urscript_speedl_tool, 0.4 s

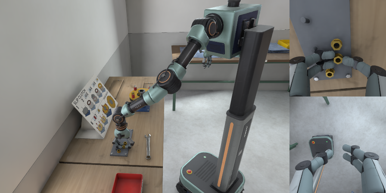R 503 659 1624, 0 100 0, 74 0 67, 22, tips 0 -20 145, 12 19 146, -12 19 147. L -160 842 863, 0 100 -1, 96 0 -26, 14, tips 0 17 129, 12 -14 130, -12 -13 130. Base. Camera 1699, -2 50 87, 100 4 0

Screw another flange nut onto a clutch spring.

speedl(in_tool([0.000, -0.001, 0.000, 0.00, 0.00, 0.00]), a=5) # right
rq_move(211) # right
set_thumb([0.000, 0.000, 0.000]) # right
set_index([0.000, 0.000, 0.000]) # right
set_middle([0.000, 0.000, 0.000]) # right
speedl(in_tool([0.028, -0.001, -0.115, 0.01, 0.02, -0.13]), a=5) # left
rq_move(255) # left
set_thumb([0.000, 0.000, 0.000]) # left
set_index([0.000, 0.003, -0.001]) # left
set_middle([0.000, 0.003, -0.002]) # left
set_base([0.000, 0.000, 0.000])
